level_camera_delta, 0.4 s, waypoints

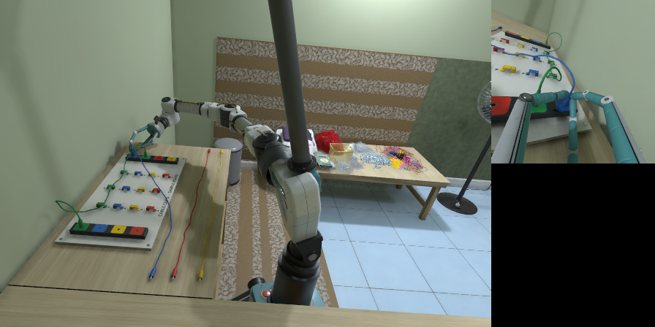R -477 673 1241, -46 29 -84, -86 10 51, 4, tips 0 -17 199, 3 -2 199, -4 2 199. Base. Camera 732, 4 49 87, 100 -8 0

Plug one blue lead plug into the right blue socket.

R501501500502500499499t500510498i489496496m509495496 B500500500
